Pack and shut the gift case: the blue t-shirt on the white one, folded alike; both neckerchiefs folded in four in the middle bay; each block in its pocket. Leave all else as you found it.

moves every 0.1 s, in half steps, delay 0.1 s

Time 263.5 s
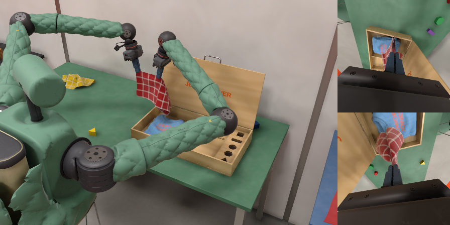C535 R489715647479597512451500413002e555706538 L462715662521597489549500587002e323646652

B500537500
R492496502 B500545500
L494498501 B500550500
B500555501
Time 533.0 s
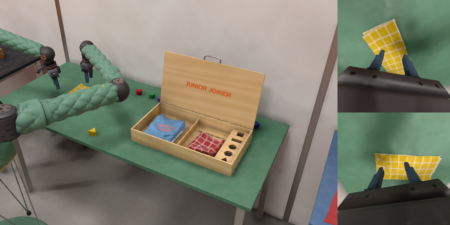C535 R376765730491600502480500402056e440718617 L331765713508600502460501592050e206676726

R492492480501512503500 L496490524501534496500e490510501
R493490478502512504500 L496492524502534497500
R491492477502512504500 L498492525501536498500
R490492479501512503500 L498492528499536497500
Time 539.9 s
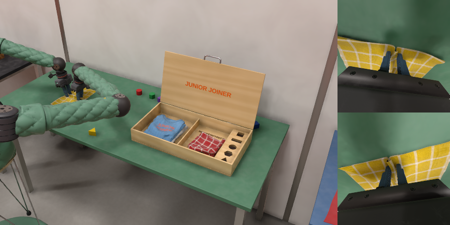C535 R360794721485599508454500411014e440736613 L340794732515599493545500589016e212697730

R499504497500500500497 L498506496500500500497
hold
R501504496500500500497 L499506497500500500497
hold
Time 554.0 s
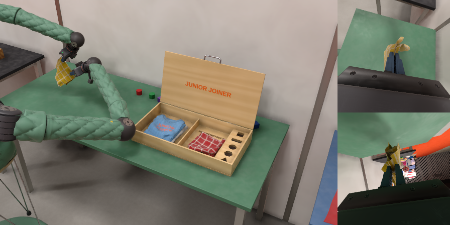C535 R353750724424548543451500413011e446757590 L341732731442574534550500587003e253648716

hold
hold
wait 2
R496498499 L496496499
hold
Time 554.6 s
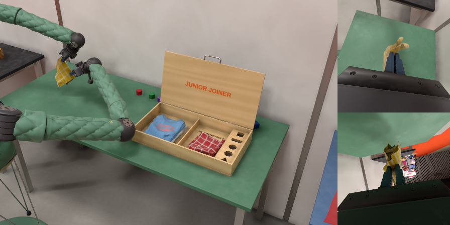C535 R353750724423547543451500413011e446758590 L341732731441574534550500587003e253648716

L496498499
hold
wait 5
R497496498501500498529
hold
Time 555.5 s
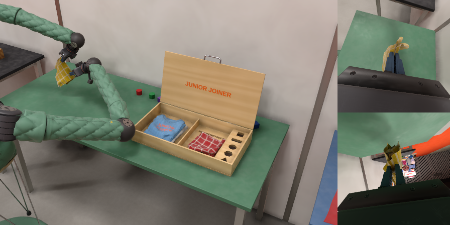C535 R353750724423548543451500413011e446758590 L341732731441574534550500587003e253648716

hold
hold
hold
hold
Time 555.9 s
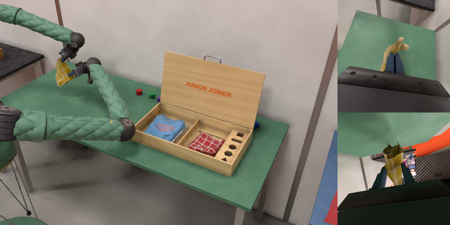C535 R353750724424548543451500413040e446757590 L340732731441574534550500587003e253648716

hold
hold
hold
hold
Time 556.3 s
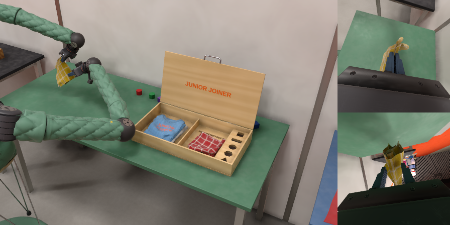C535 R353750724424548543451500413040e446758590 L340732731441574534550500587003e253648716

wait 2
R494500501
R492502504501500503500
R487504506502500504500
R485504504502502504500
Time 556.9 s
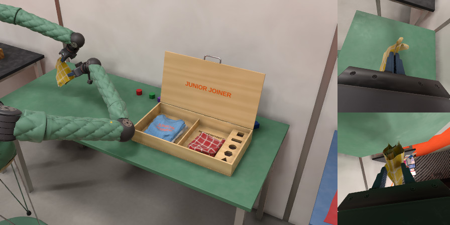C535 R352751725423546544451500413040e445759591 L340732731441574534550500587003e253648716

R488502504
R491502503502500501500
hold
hold
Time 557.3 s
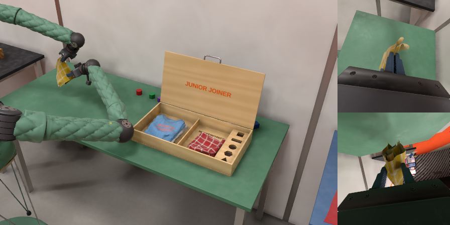C535 R350752726422545544450500413040e444761591 L340732731441574534550500587003e253648716

hold
hold
Re497502505
Re507480504
Re518454505
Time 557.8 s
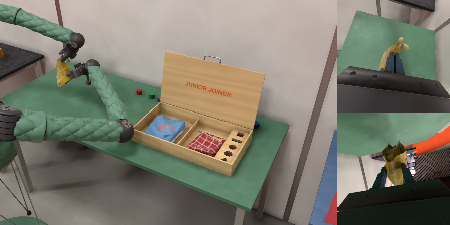C535 R350752726422545544450500413040e445759591 L340732731441574534550500587003e253648716

R498494499500500500500e521444504
Re518446505
Re517444507
Re514446507
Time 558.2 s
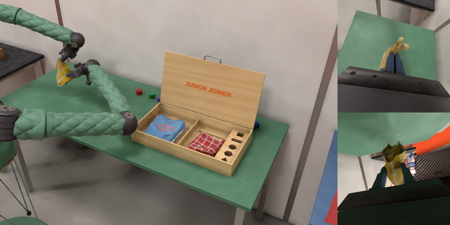C535 R350752726422545544450500413040e450745591 L340732731441574534550500587003e253648716

Re512448508
Re510448507
Re507446512
Re505452511
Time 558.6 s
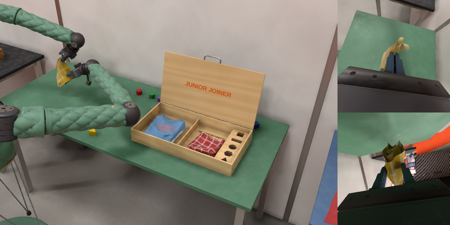C535 R350752726422544544450500413040e454731591 L341732731441574534550500587003e253648716

Re501470510
hold
R498498499
hold
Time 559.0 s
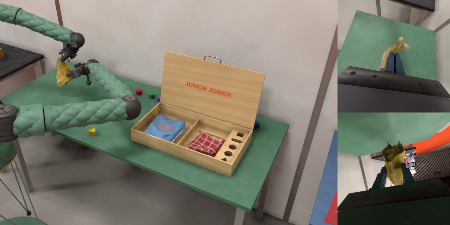C535 R350752726422545544450500413040e455726591 L341732731441574534550500587003e253647716

hold
hold
R494492498502500504510 L497490498501500503500e523494491
R492486502503500507500 L497482498503500507500e531480482
R491480503506500509500 L499474497506500509500e539474478
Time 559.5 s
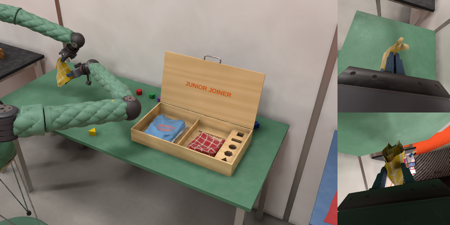C535 R349751726421542545451500413050e454728591 L340730731440572534550500587003e255644713

R488474504508500513500 L498470499508500513500e543474475
R487474506509500516500 L497466498509500516500e543482478
R486470507509500516500 L496464499511500517500e542486480
R486470507509500516500 L497466501511500517500e549476470
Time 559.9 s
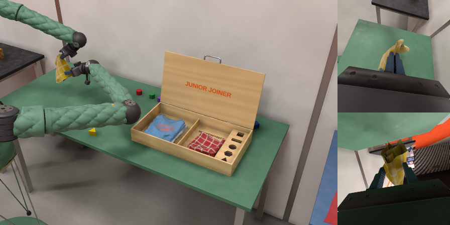C535 R348746727418532547451500413050e453735591 L340725731433564538550500587003e261637708

R484470506511500517500 L497468501509500516500e555466460
R485470504511500517500 L497466498511500517500e550474464
R486472503511500517500 L497466498511500517500e542490477
R487476506509500516500 L496472499507500514500e535502487
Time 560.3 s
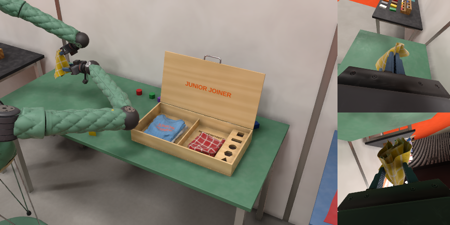C535 R345740729414517549451500413050e450744591 L340717731425551543550500587003e269629700

R486478507507500514500 L496476499507500512500
R487482506505502511500 L496482499506500509500
R492486502504502505500 L497486501504500508500
R496490499503500502500 L498490499e524508497
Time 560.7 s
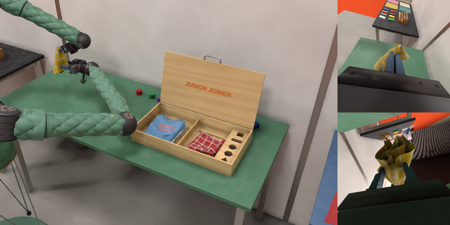C535 R343736730414509550450500413050e448751592 L340714732422543545550500587003e272627697

hold
R498498499
hold
hold
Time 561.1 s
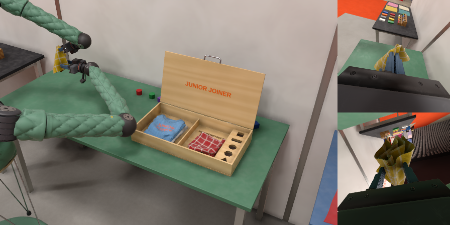C535 R343736730413508549450500413050e447752592 L340714731422543545550500587003e273627696

L496498499
L496498499
L496498499
L496498499
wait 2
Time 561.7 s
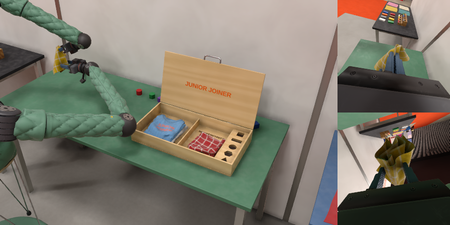C535 R343736730413508549450500413050e447752592 L340714732422543545550500587003e272627697

hold
R496498499500500500496
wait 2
R497496498500500500496
hold
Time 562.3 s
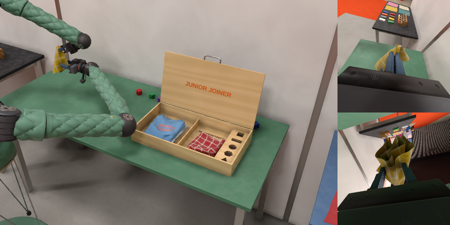C535 R343736730413508549450500413042e447752592 L340714732422543545550500587003e272627697

R498496499500500500496
hold
R497498501500500500496
R496498499
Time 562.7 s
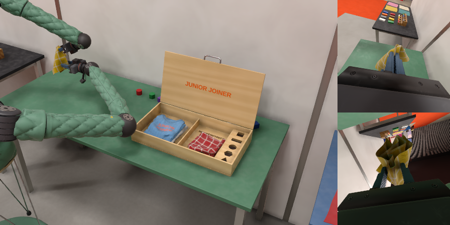C535 R343736730413507549450500413034e447752592 L340714732422543545550500587003e272627697

R496498499500500500496
hold
R497496498498500499496
hold
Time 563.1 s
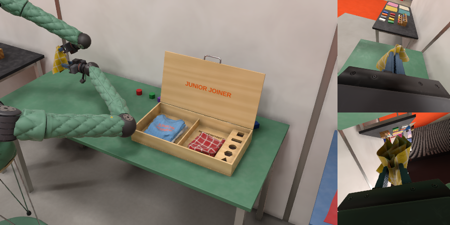C535 R343736730413507549450500413026e447752592 L340714732422543545550500587003e272627697

R498496499501500498496
hold
R497498501500500500496
hold
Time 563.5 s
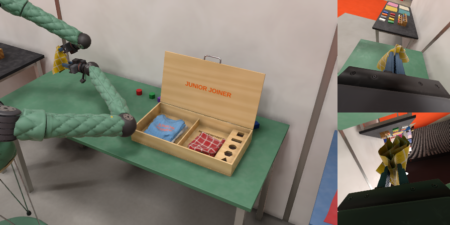C535 R343736730413508549451500413018e447752592 L340714732422543545550500587003e272627697

R496498499500500500496
hold
R497496498500500500496
hold
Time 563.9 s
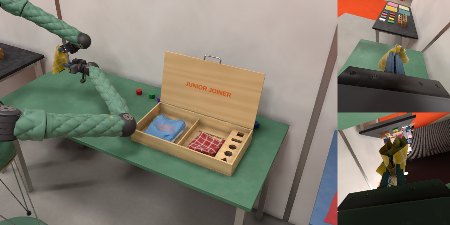C535 R343736730413508549451500413011e447752592 L340714732422543545550500587003e272627697

R498496499500500500497
R497498501
R496498499e496502507
Re496502507
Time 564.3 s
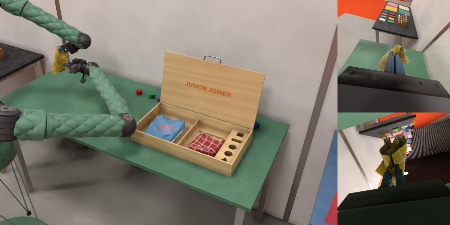C535 R343736730413507549451500413010e447751592 L340714732422543545550500587003e272627697

hold
hold
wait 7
R498498499500500500495
R498496499500500500495
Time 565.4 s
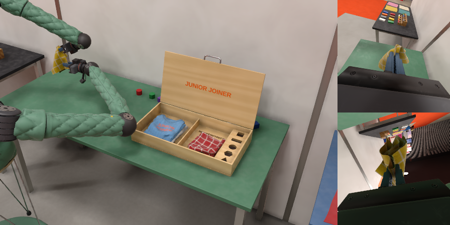C535 R343736730413507549451500413006e448751592 L340714732422543545550500587003e272627697

R497496501501500498495
hold
R496498499
hold
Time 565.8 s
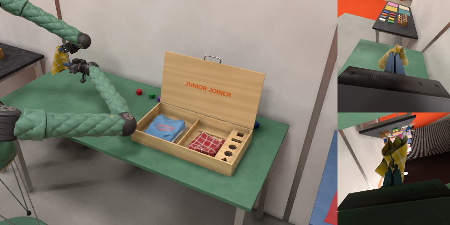C535 R343736730413508549451500413003e448751592 L340714732422543545550500587003e272627697

hold
hold
hold
hold
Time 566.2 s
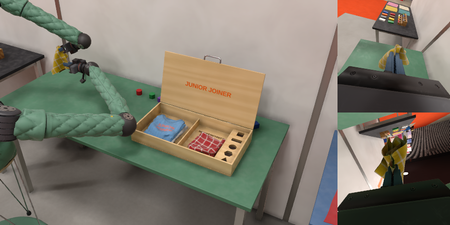C535 R343736730413508549451500413003e448751592 L340714732422543545550500587003e272627697

hold
hold
hold
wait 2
R501498496496500495497 L497500498499500494504
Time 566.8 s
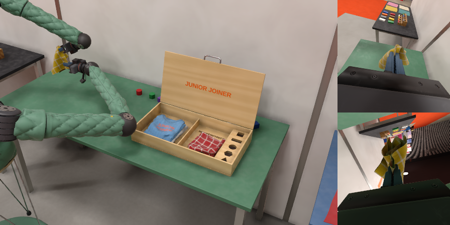C535 R343736730413508549451500413003e448751592 L340714732422543545550500587003e272627697

R504500493494500491500 L497502498497500491500
R508500491491500484500 L496504499492500487500
R511504491489500481504 L496508499489500483500
R514502490488500478500 L497510501489500481500
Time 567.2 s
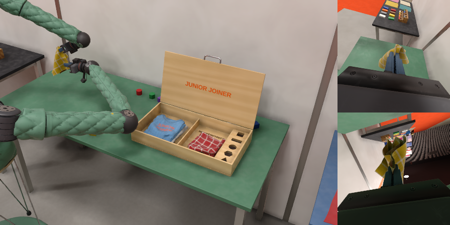C535 R345737729414517549451500413003e451741592 L340715732425550543550500587002e267628699

R515504488487500477500e514428507 L498510499488500478500
R518504488485500476500e513424506 L497512498488500478500
R518504488487500477500e508434506 L497512498487500480500
R515502488488500475500 L498512499487500480500
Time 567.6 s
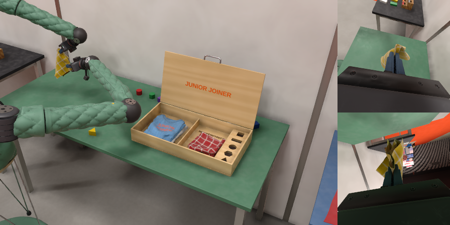C535 R349738727419535546451500413003e455724591 L340718731434565538550500587002e259630704

R515502488486500474500 L498514499487500477500e473526523
R514502490485500476500 L497512498488500478500
R515498488485500476500 L497512498488500478500
R517496489487500477500 L498512499487500480500
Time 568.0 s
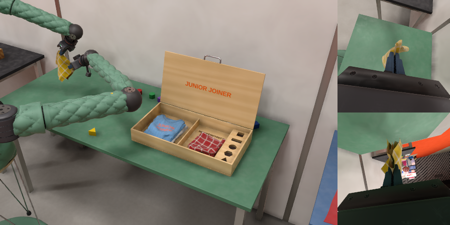C535 R353739724428556541450500413003e456709592 L340722731447579531550500587002e250633708

R517494489488500475500e491444518 L498512499486500478500
R515496488486500474500e487446523 L498512499487500477500
R512494489485500476500e486446522 L496512499488500478500
R511494491485500476500e482454527 L497514498488500478500
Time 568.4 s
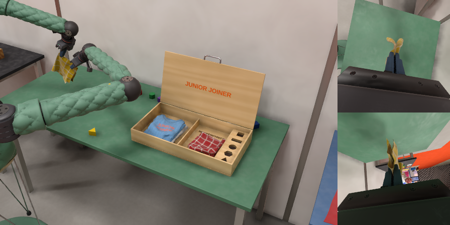C535 R357739722439571535450500413003e454696594 L341725731461590522550500587002e240637712

R510494492487500477500e481456526 L497514498488500478500
R509490494487500477500e478456529 L498510499487500477500
R507492493487500477500 L498514499487500477500
R506492494487500477500 L498512499487500477500
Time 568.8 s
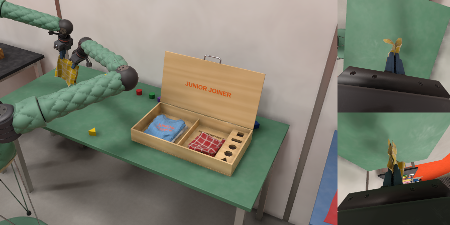C535 R359738721453584527450500413003e451685598 L341728731477596513550500587002e230644716

R506492494487500477500 L499512497487500477500
R504490493487500477500 L501512498487500477500e466540518
R504490493488500478500 L499514497487500477500e470540516
R506490492488500478500 L501512496487500477500
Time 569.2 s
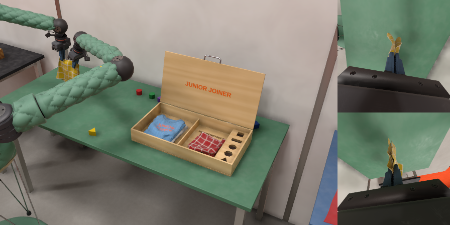C535 R360737720466592519450500413003e445676603 L341731731492600505550500587002e220651719

R507490493488500478500e468466534 L502510497487500477500
R506490494489500481500e468468534 L502510497487500480500
R505490496489500483500 L501510496488500482500
R503492495492500487500 L499506497493500486500
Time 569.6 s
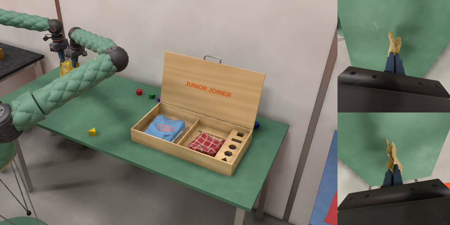C535 R361736720480597511450500413003e440667607 L341734731508600495550500587002e211658721

R503492495495500489500 L499504497495500489500
R503494495
R503496495
hold
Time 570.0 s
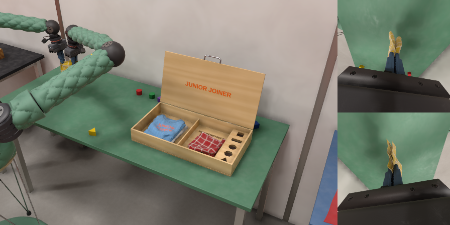C535 R361735719486599508450500413003e438665609 L341735731515598491550500587002e208661722

hold
hold
hold
hold
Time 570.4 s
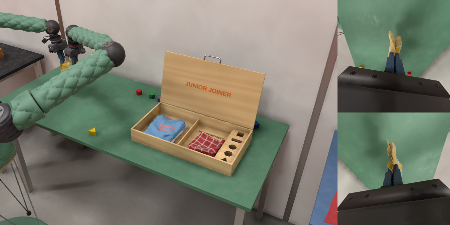C535 R361735719486599508451500413003e438665609 L341735731515598491550500587002e208661722

L499498497
hold
B500495500
B500487500
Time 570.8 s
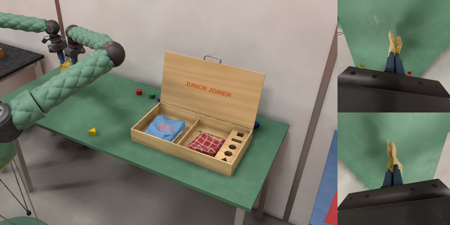C535 R362735719486599508450500413003e439665608 L342735731515598491550500587002e209661721

B500479501
B500471500
B500464500
B500457500
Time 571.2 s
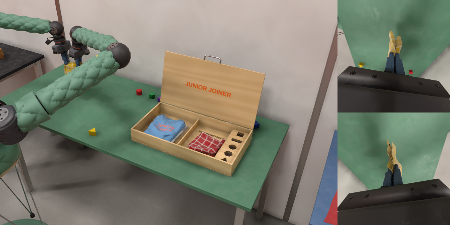C535 R372735713486599508451500413003e449665602 L352735724515598491550500587002e220661715

B500450500
B500445500
B500440500
B500436499
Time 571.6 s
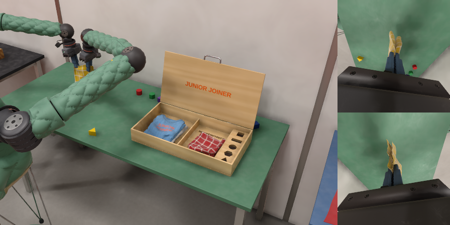C535 R392735701486599508451500413003e468665590 L371735712515598491550500587002e239661703

B500433499
B500431500
B500430500
B500431500
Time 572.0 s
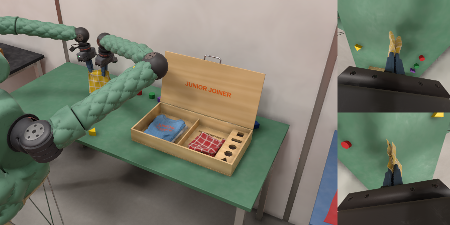C535 R417735685486599508451500413003e493665575 L397735697515598492550500587002e263661688

B500432500
B500435500
B500437499
B500440500
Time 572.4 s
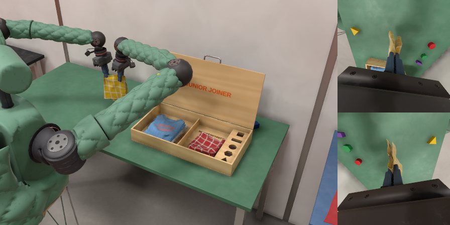C535 R441735671486599508451500413003e517665560 L421735682515598491550500587002e288661673

B500447500
B500451500
B500458500
B500465500
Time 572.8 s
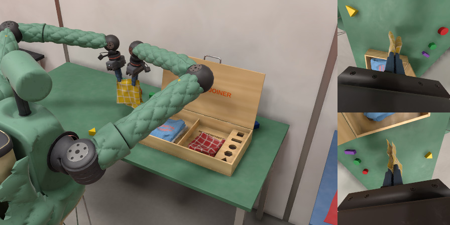C535 R461735659485599508451500413003e535665550 L441735670515599492550500587002e306661662

B500473499
B500480500
B500489500
hold
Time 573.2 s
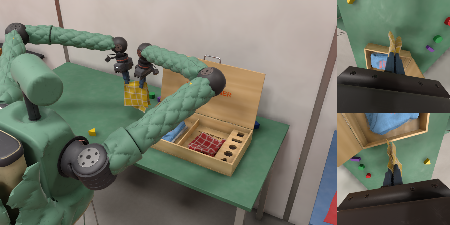C535 R468735655486599508450500413003e543665545 L447735666515599492550500587002e313661657

hold
hold
hold
hold
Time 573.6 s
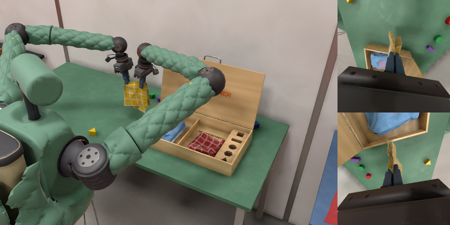C535 R467735655486599508450500413003e543665545 L446735667515598491550500587002e313661657

hold
R513496487 L513496487
R526496479 L525496480
R543494471 L543494471
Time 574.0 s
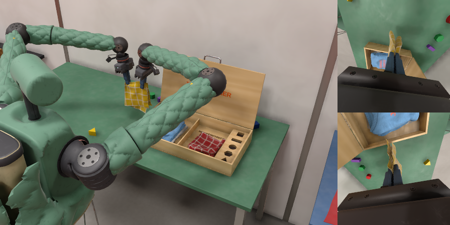C535 R469735653486599508450500413003e545666542 L449735665515599492550500587002e316661658

R556492463e530512462 L556494463502500501500e569492505
R565492457503500499500e531510453 L564494458e575488502
R569492454e534512448 L567492453503500499500e578492501
R569494454e533516450 L567494453e580498502
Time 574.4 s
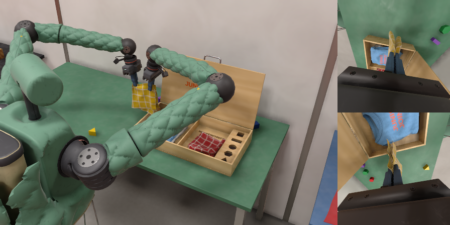C535 R482734645486599510451501413003e553666530 L462734657515599492550499587002e329657658

R568494456501500498500e530516451 L566494458503498499500e581498501
R568496456e530516448 L566496458504500498500e583500497
R569496457502500497500e528518447 L568498456e583500495
R569494457504500498500e525518447 L568498456503500499500e584500493
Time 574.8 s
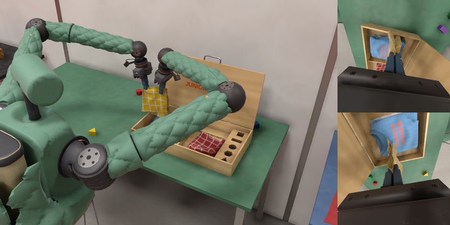C535 R499734635487599511451504413003e560668517 L479734647516599494550497587002e344655657

R569496457e525518447 L566498458504500498500e583502490
R569496457503500499500e523520448 L568498459504500498500e584504489
R567496460502500497500e519520453 L567498460504500498500e583506488
R569496461503500495500e518520452 L569498461504498498500e586508485
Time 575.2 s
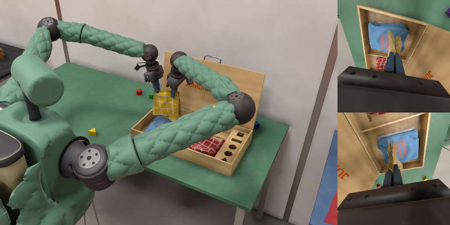C535 R513734628488598513451506413003e565671502 L493734639517598496550495587002e359653654

R568498463505500496500e516520453 L568498463506500499500e583508483
R568498463e515520452 L566498465507500497500e584510481
R570496463504500498500e515520452 L570498463e585510477
R570496463505500496500e512522453 L569498464505500496500e584510474
